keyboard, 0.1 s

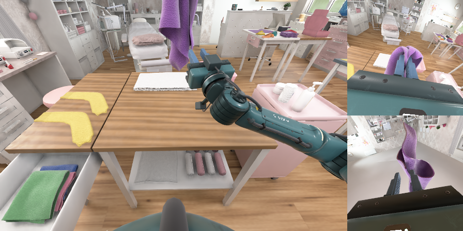R 70 125 434, -23 -25 94, -97 2 -23, 26. L 24 -90 477, 2 26 97, 100 -2 -2, 7. Base. Head 0 40. Camera 1281, 0 64 77, 100 0 0

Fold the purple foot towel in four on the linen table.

R> a2 r1 w5 L> x1
